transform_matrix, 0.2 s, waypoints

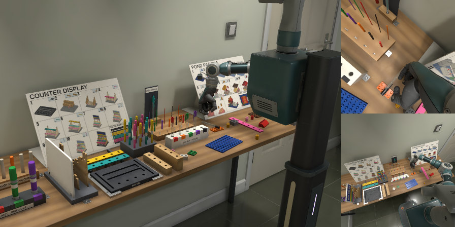R 556 -184 65, -63 6 -78, 77 16 -61, 10, tips 18 29 107, 17 65 108, 7 43 74, -10 40 66, -22 39 60. Base. Camera -709 1152 785, 71 -60 -37, -64 -77 4
matrix: -0.084 0.774 -0.627 0.556 0.985 0.158 0.063 -0.184 0.148 -0.613 -0.776 0.065; gripper: 0.010; thumb: 0.018 0.029 0.107; index: 0.017 0.065 0.108; middle: 0.007 0.043 0.074; ring: -0.010 0.040 0.066; little: -0.022 0.039 0.060
base: 0.000 0.000 0.000

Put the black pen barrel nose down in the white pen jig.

matrix: -0.326 0.756 -0.567 0.553 0.914 0.405 0.014 -0.184 0.241 -0.514 -0.823 0.062; index: 0.018 0.066 0.108; middle: 0.006 0.043 0.075; ring: -0.010 0.041 0.066; little: -0.021 0.039 0.060
